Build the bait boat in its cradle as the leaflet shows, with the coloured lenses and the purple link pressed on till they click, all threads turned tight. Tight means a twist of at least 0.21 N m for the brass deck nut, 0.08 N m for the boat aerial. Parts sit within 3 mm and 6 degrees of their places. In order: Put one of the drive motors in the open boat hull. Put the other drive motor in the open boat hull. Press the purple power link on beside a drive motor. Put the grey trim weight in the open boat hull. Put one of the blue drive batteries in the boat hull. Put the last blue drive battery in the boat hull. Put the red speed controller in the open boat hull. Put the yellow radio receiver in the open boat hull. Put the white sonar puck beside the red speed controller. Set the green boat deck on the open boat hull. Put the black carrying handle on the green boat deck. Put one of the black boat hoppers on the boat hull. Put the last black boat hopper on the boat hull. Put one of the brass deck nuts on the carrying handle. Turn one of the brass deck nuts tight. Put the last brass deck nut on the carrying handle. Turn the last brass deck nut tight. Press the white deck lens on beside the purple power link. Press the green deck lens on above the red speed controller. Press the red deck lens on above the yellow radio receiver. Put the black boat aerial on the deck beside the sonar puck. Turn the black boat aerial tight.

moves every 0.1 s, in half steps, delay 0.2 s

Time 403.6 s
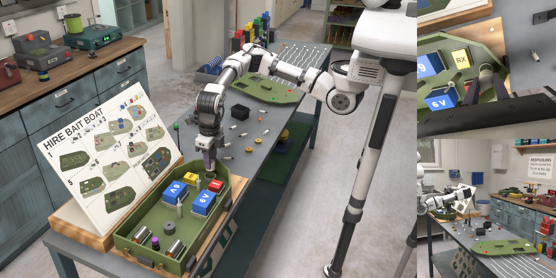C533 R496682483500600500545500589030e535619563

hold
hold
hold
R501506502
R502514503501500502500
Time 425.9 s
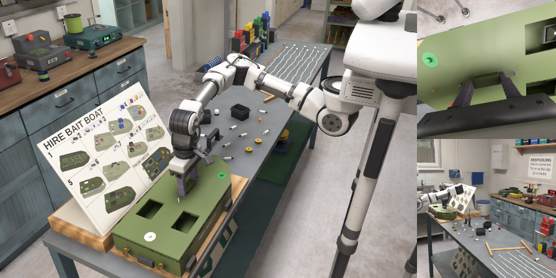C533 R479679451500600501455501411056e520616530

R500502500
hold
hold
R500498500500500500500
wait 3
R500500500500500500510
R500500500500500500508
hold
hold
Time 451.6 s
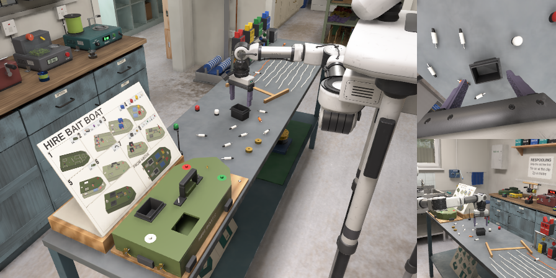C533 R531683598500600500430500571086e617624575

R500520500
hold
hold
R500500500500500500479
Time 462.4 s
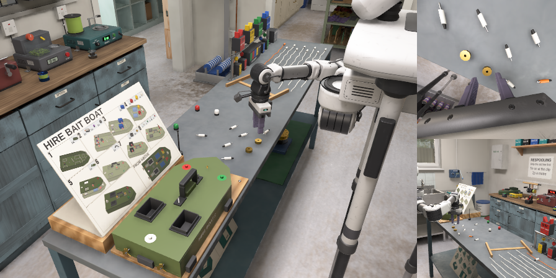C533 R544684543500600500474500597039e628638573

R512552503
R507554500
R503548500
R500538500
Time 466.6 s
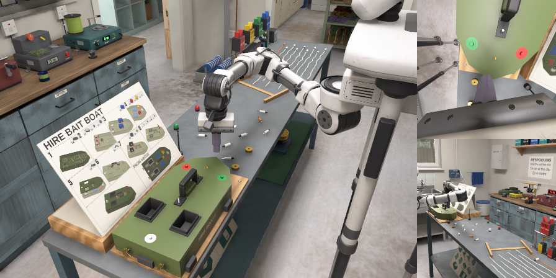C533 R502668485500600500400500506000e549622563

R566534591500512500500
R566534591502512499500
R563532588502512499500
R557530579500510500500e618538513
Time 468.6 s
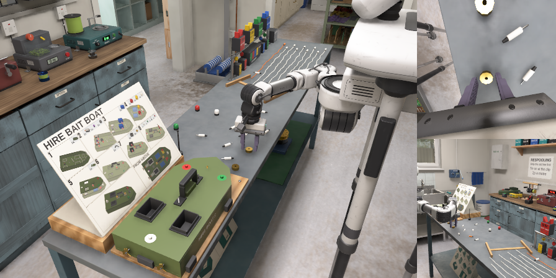C533 R534699529500600500404500529039e610645577

R500500500500500500461
hold
hold
hold
hold
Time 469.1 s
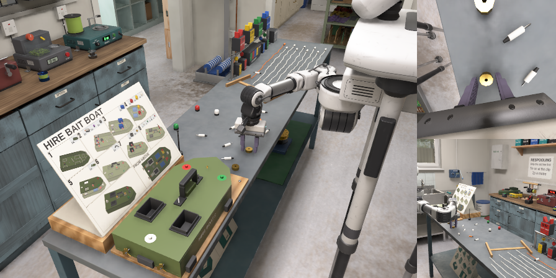C533 R534700529500600500404500529036e610645577

hold
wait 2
R500468500
R496440495e491476504
R478438469500496500500
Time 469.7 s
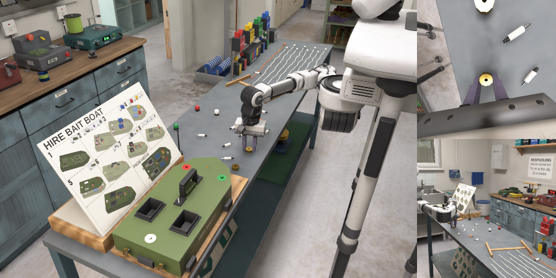C533 R534699529500600500404500530026e610645577

R457450440500490500500
R441458422500486500500
R435460414500482500500
R434458409500480500500
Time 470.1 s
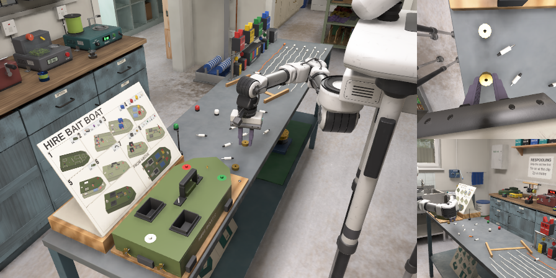C533 R528686521500600500403500525026e600639578

R434458409500478500500
R434460409498476501500
R434460409498476501500
R436458411500476500500
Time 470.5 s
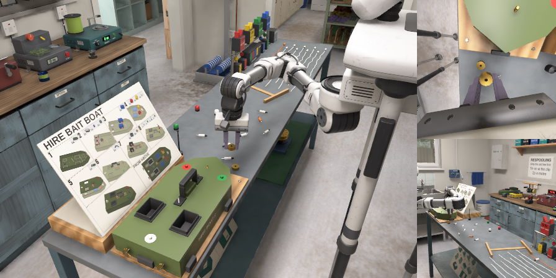C533 R514677501500600501400500509026e570631574

R436458411500478500500
R433458410498480501500e405478426
R434464412498480501500e413486424
R443486421500484500500
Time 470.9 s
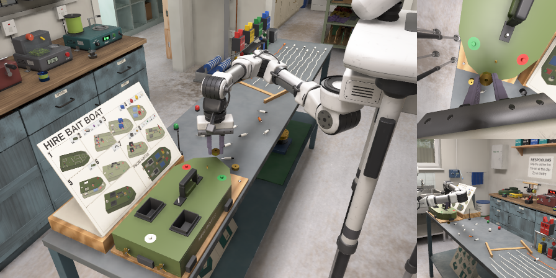C533 R499668482500600500400500492026e545624561

R452510434500490500500
R471530459498494501500
R488538484
R499526498
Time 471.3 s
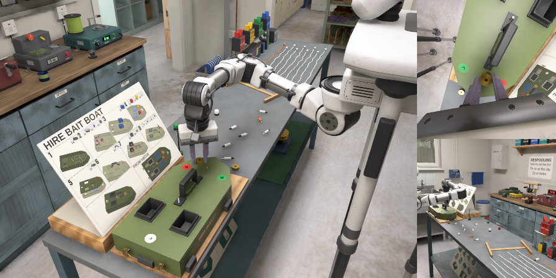C533 R487666466501600500402501482026e529622546

R501510502
hold
hold
hold
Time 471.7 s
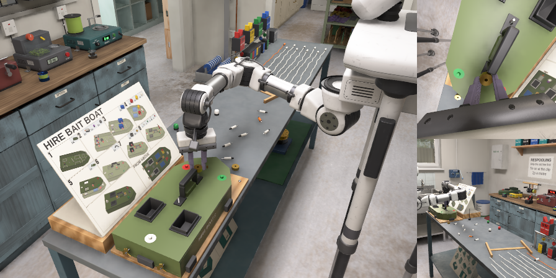C533 R487671465500600499402500481026e527624545

R498510501501500502500
R498520501
R500520500
R500514500
R498508501
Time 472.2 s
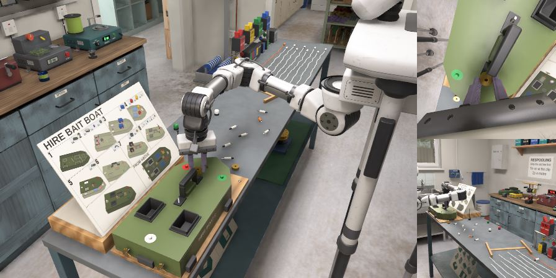C533 R486674465499600500402499481026e527625545

R500504500
R500502500
hold
hold
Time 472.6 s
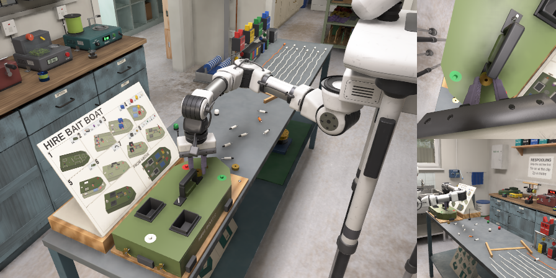C533 R486675465499600500402499481026e527626545

hold
R500504500
R500508500
R500512500
R500512500
R500510500
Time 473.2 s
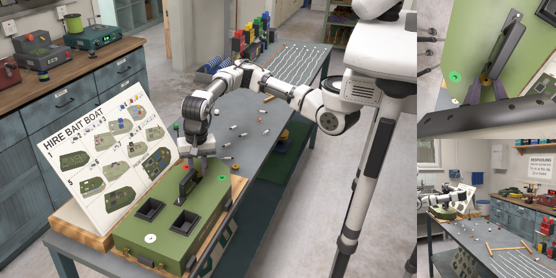C533 R486676465499600500402499481026e527627545

R500500500
hold
hold
hold
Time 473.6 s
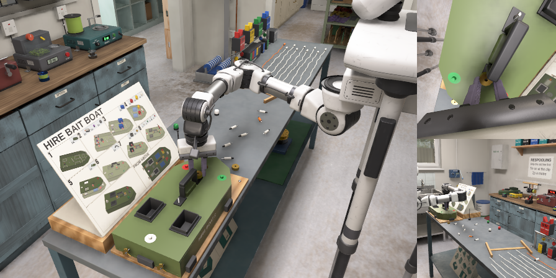C533 R486677465499600500402499481026e527627545

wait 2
R501500502500548500508
R503500500500598500500
R503500500500616500500
R502500499500618500500
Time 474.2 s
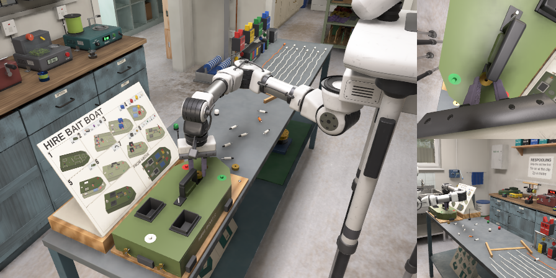C533 R486677465499600500400499495026e527627545

R502500499500620500500
R500500500500612500510
R500500500500572500506
R500500500500520500500
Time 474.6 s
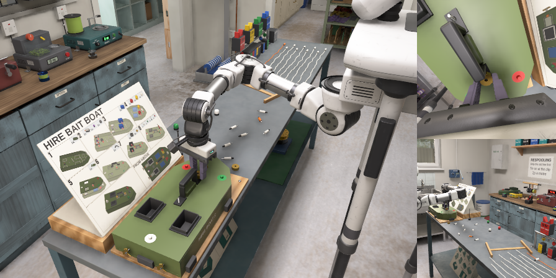C533 R487678465500600500432500573026e528622545

R500500500500456500500
R498500501500406500500
R498500501500386500500e495530504
R497500502500382500500
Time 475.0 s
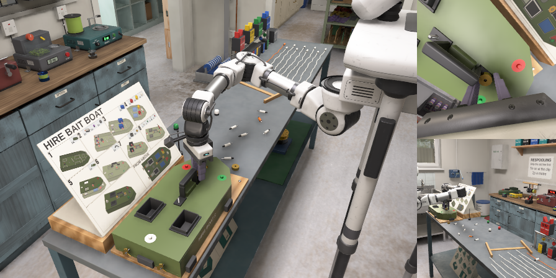C533 R487678465500600500446500584032e529620545

R497502500500380500500
R497500500500388500492
R500500500500430500500
R500500500500480500500
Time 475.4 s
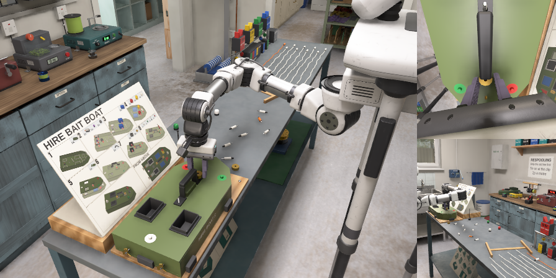C533 R487678465500600500401500513032e528626545

R500500500500542500500
R503500500500592500500
R503500500500616500500
R502500499500620500496
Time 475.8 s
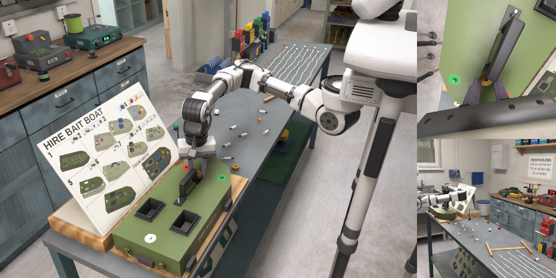C533 R486678465500600500400500495027e528626545

R502500499500618500500
R499500498500610500510e502482496
R500500500500572500505
R498500501500522500500
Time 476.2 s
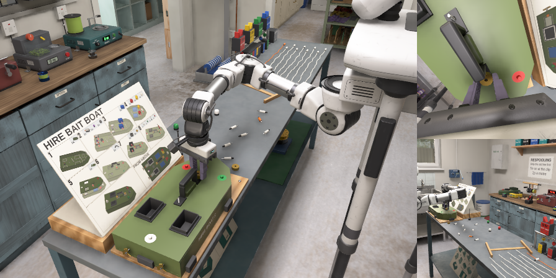C533 R487678465500600500432500573027e528621545

R497500502500458500500
R498500501500406500500
R498500501500384500500
R497500500500382500500
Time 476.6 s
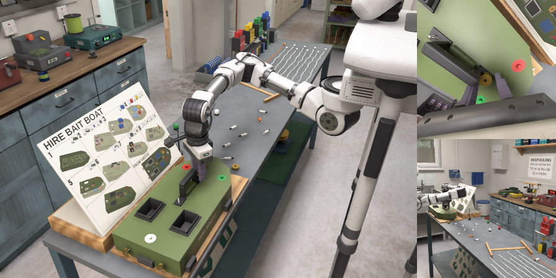C533 R487678465500600500446500584035e529621545

R497500500500382500500e494524499
R498500501500390500492
R498500501500428500500
R498500501500480500500
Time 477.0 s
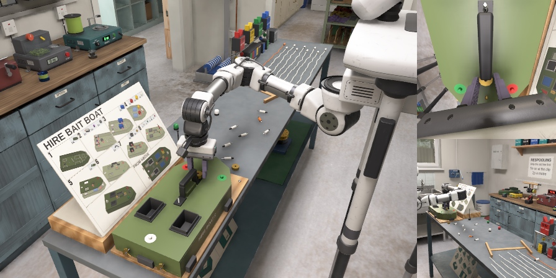C533 R487678465500600500401500513032e528625545

R500500500500544500500
R503500500500592500496
R503500500500614500500
R503500500500618500500e503486500
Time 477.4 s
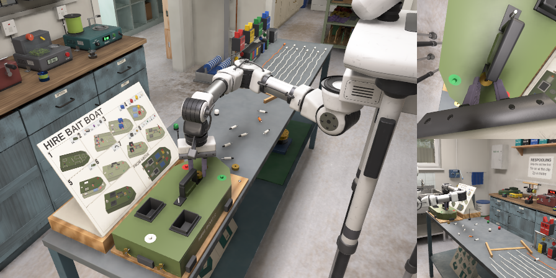C533 R486678465500600500400500496027e527626545

R500500500500620500500
R500500500500612500510
R500500500500572500505
R498500501502520499500
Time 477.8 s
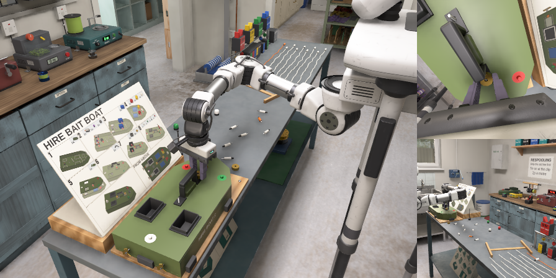C533 R487678465500600500432500573027e528623545

R498500501500458500500
R498500501500408500500
R498500501500384500500
R498500501500380500500
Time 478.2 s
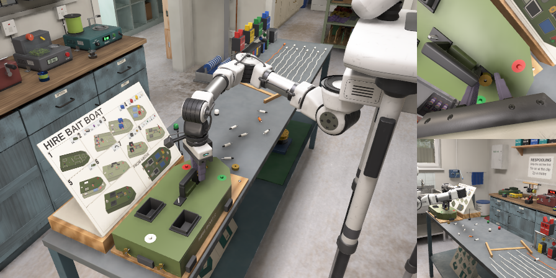C533 R487678465500600500446500584032e528621545

R498500501500382500500
R497500500500390500492
R497500500500428500500e496518498
R500500500500480500500
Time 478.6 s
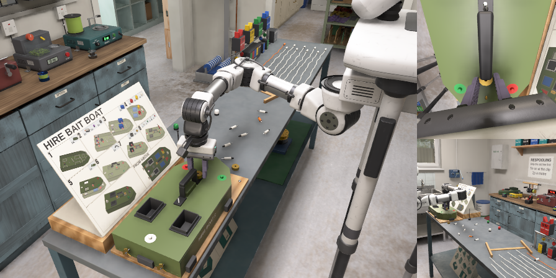C533 R487678466500600500401500513032e528625545

R500500500500544500500
R502500499500592500500
R502500499500614500500
R502500499500620500500
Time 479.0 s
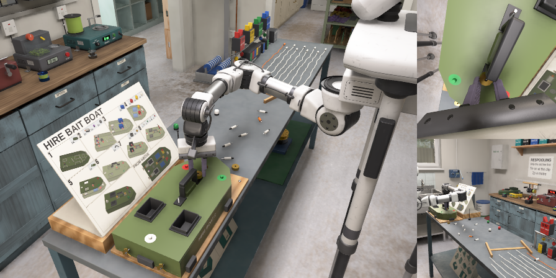C533 R486678466500600500400500496026e527627545

R502500499500620500500
R499500498500612500500
R499500498500570500500
hold
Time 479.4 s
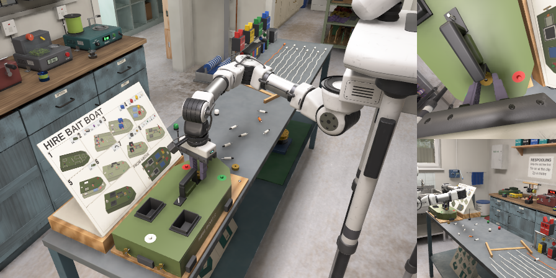C533 R487678465500600500432500573026e528622545

R497500502501504502500
hold
hold
R500500500500500500500
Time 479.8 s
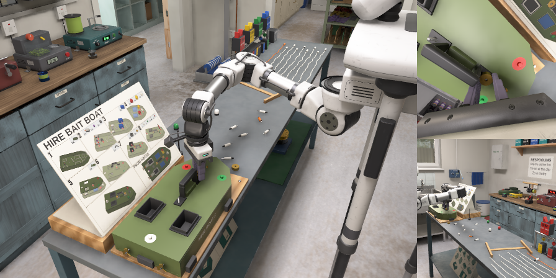C533 R487678465500600500458500591026e529620545

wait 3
R498500501500500500506
R498500501500494500500
R497500502500454500500
R497500502500408500500
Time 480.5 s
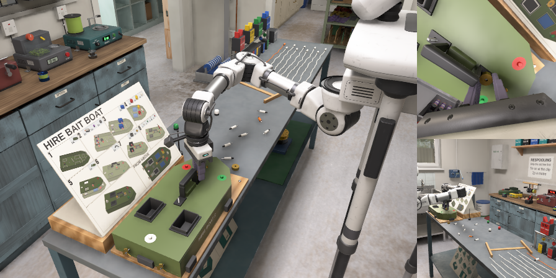C533 R487678465500600500458500591026e529620545

R498500501500386500500
R498500501500382500500
R498500501500380500500
R497502500500388500492
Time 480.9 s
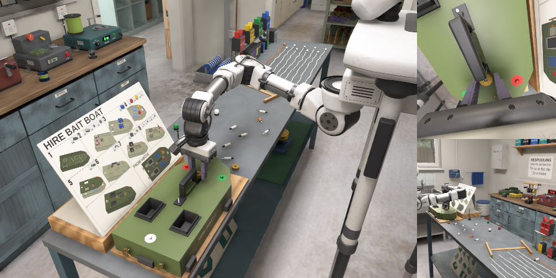C533 R487678465500600500411500545032e528623545

R497500500500428500500
R498500501500480500500
R500500500500544500500e501500502
R503500500500592500500
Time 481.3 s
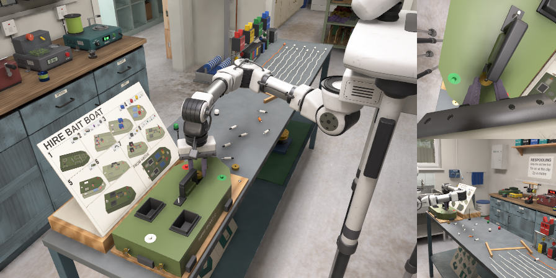C533 R486678465500600500402500482026e527626545

R503500500500614500500
R502500499500620500500
R502500499500620500500
R502500499500612500506
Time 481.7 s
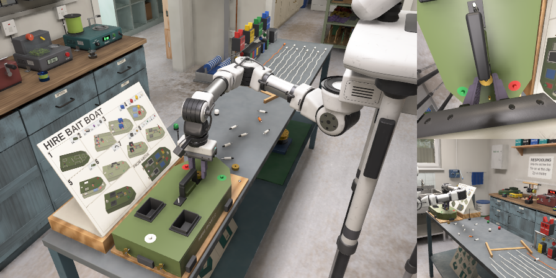C533 R487678465500600500412500547026e528624545

R500500500500572500500
R498500501500520500500
R498500501500456500500
R498500501500408500500
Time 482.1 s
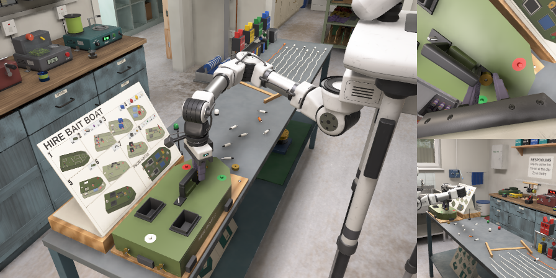C533 R487678465500600500458500591032e529620545

R498500501500386500500
R497500502500382500500e495530504
R496500501500380500500
R497500500500388500492
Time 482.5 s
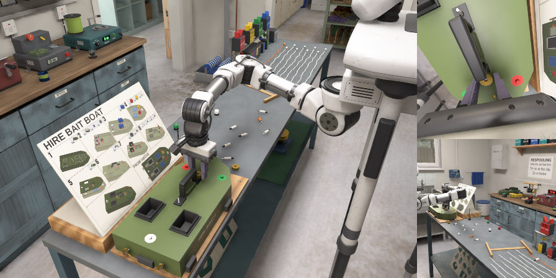C533 R487678465500600500411500545032e528623545

R499500498500428500500
R500502500500480500500
R500500500500544500500
R503500500500592500500
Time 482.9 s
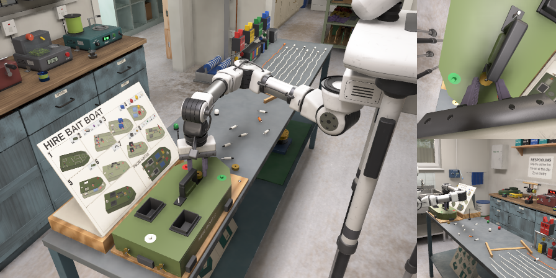C533 R486678465500600500402500482032e527627545

R503500500500614500500
R502500499500620500500
R502500499501620502500
R502500499501612502506
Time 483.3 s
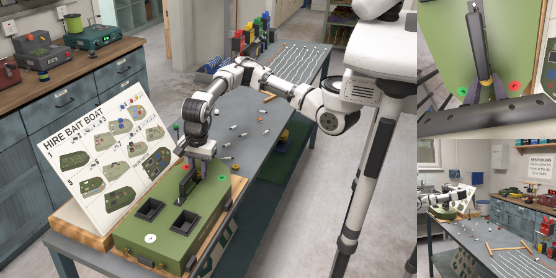C533 R487678465500600500412500547026e528624545

R500500500500572500500
R498500501500520500500
R498500501500458500500e498518504
R498500501500408500500
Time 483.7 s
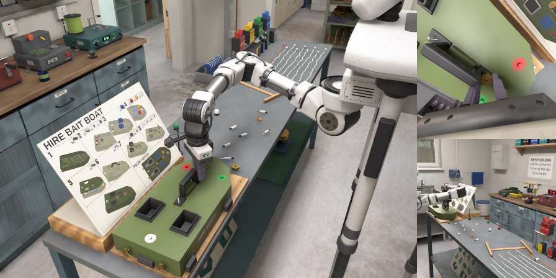C533 R487678465500600500458500591028e529620545

R498500501500384500500
R497500502500380500500
R497500502500382500500
R497500500500390500492
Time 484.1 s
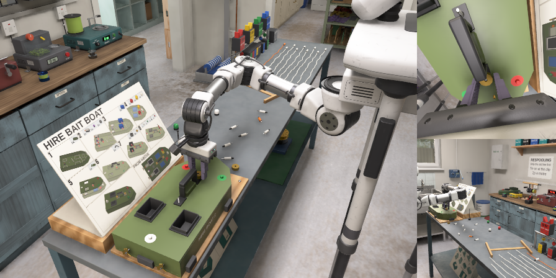C533 R487678465500600500411500545032e528623545

R499500498500428500500
R500500500500480500500
R500500500500542500500
R503500500500592500500
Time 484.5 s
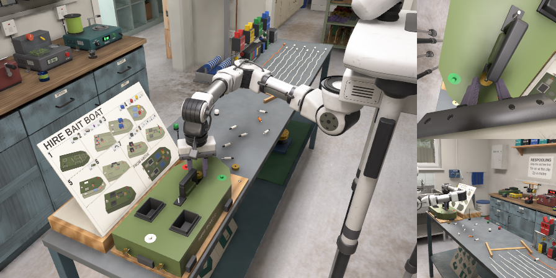C533 R486678465500600500402500483032e527627545

R503500500500616500500e504488502
R502500499500618500500
R502500499500618500500
R502500499500612500506
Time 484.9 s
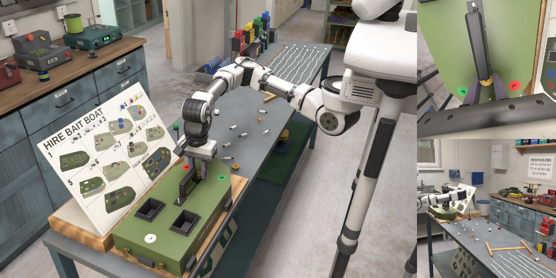C533 R487678465500600500412500547026e528624545

R500500500500572500500
R498500501500520500500
R497500502500458500500
R498500501500408500500
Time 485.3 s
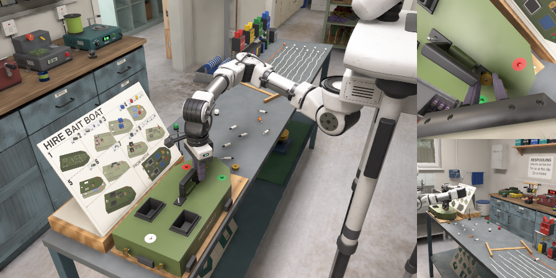C533 R487678465500600500457501590030e529621545

R498500501501386502500
R498500501501382502500
R497500500500380500500
R497500500500388500500
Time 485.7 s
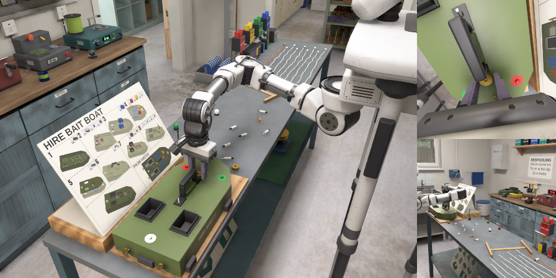C533 R487678465499600500411499545032e528623545

R497500500500430500500e496516498
hold
R500500500500496500500
R500500500
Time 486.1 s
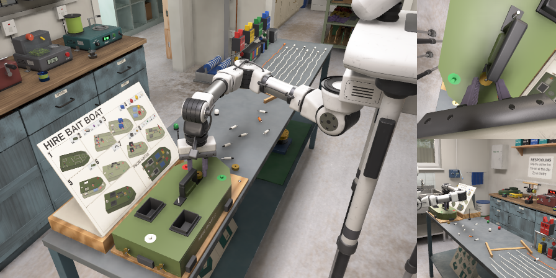C533 R486678465499600500402499483032e527627545

hold
R500500500500500500492
hold
R500500500500506500500
R501500502500546500500
R503500500500592500500
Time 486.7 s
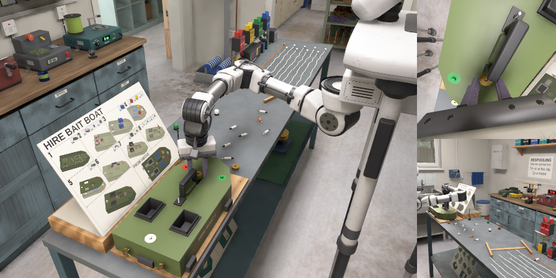C533 R486678465499600500402499482031e527627545

R503500500500614500500
R503500498500618500497
R502500499500620500500
R502500499500612500506
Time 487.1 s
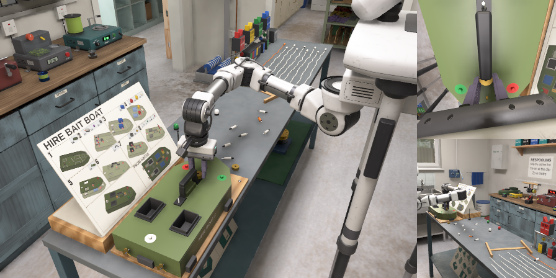C533 R487678465500600500407500537026e528624545

R499500498500572500500
R498500501500520500500
R497500502500458500500e497516502
R497500502500408500500
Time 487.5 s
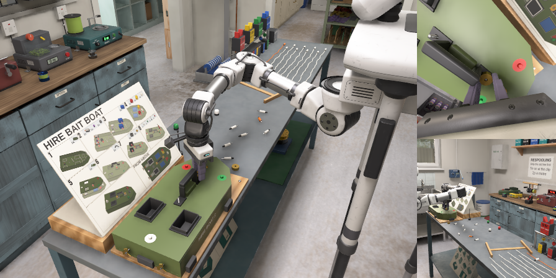C533 R487678465500600500457500590026e529620545

R498500501500384500500
R498500501500380500500
R497500500500382500500
R496502501500390500492
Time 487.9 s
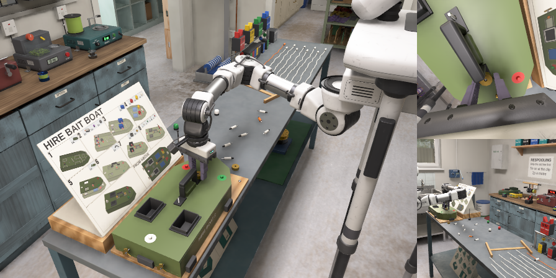C533 R487678465500600500416500555032e528623545

R497500500500428500500
R500500500500480500500
R502500499500542500500
R503500500500592500500e502490499
